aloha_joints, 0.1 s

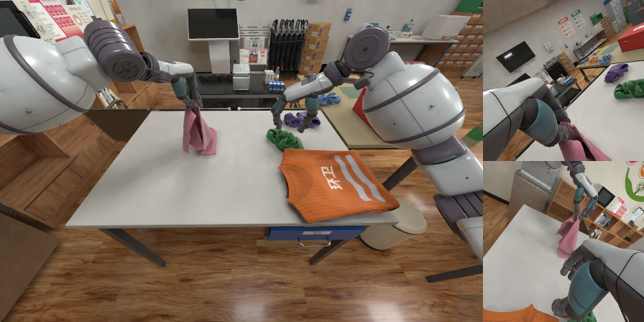R joints 85 44 -33 107 87 -89 -21, 695 -166 1047, 1 3 -100, 33 94 4, 52, tips 21 22 153, 29 94 154, 6 95 155. L joints 111 58 -71 116 58 -58 41, 777 171 1094, 28 -12 -95, -88 37 -31, 1, tips 19 -44 154, 29 -65 156, 6 -67 154. Torso joints 402. Base. Head 0 46. Camera 228 0 1354, 70 0 -72, 0 -100 0
[1.940, 1.018, -1.234, 2.027, 1.012, -1.011, 0.711, 0.01, 0.019, -0.044, 0.154, 0.029, -0.065, 0.156, 0.006, -0.067, 0.154, 1.480, 0.763, -0.576, 1.876, 1.525, -1.548, -0.359, 0.44, 0.021, 0.022, 0.153, 0.029, 0.094, 0.154, 0.006, 0.095, 0.155, 0.402, 0.000, 0.000, 0.000, -0.001, 0.800]

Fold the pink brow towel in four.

[1.907, 1.060, -1.232, 2.079, 1.012, -0.986, 0.706, 0.00, 0.024, -0.075, 0.141, 0.029, -0.042, 0.146, 0.007, -0.060, 0.150, 1.504, 0.732, -0.597, 1.837, 1.514, -1.559, -0.382, 0.44, 0.021, 0.021, 0.153, 0.029, 0.094, 0.154, 0.006, 0.095, 0.154, 0.402, 0.000, 0.000, 0.000, -0.002, 0.800]
